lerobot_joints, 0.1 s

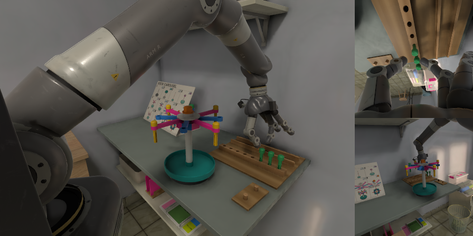R joints 59 49 10 70 -42 75 8, 416 -576 123, -17 -11 -98, 31 -95 5, 32, tips 0 -29 175, 30 121 160, 0 26 178, -30 119 162. Torso joints 696. Base. Camera -177 -198 444, 94 -9 -33, -11 -99 -4
{"j1.pos": 59.3, "j2.pos": 48.7, "j3.pos": 9.9, "j4.pos": 70.5, "j5.pos": -42.5, "j6.pos": 75.5, "j7.pos": 8.0, "grip.pos": 21, "thumb_x.pos": 0.0, "thumb_y.pos": -28.8, "thumb_z.pos": 175.3, "index_x.pos": 30.3, "index_y.pos": 121.1, "index_z.pos": 160.2, "middle_x.pos": 0.0, "middle_y.pos": 26.4, "middle_z.pos": 178.1, "ring_x.pos": -30.3, "ring_y.pos": 118.6, "ring_z.pos": 162.3, "t1.pos": 696.4, "forward.pos": 0.0, "left.pos": 0.0, "turn_left.pos": 0.0}

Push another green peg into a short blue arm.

{"j1.pos": 58.8, "j2.pos": 49.6, "j3.pos": 9.7, "j4.pos": 69.5, "j5.pos": -42.7, "j6.pos": 75.4, "j7.pos": 8.6, "grip.pos": 21, "thumb_x.pos": 0.0, "thumb_y.pos": -28.6, "thumb_z.pos": 175.2, "index_x.pos": 30.3, "index_y.pos": 124.5, "index_z.pos": 156.9, "middle_x.pos": 0.0, "middle_y.pos": 26.1, "middle_z.pos": 178.0, "ring_x.pos": -30.3, "ring_y.pos": 124.4, "ring_z.pos": 156.4, "t1.pos": 696.5, "forward.pos": -0.1, "left.pos": 0.0, "turn_left.pos": 0.0}
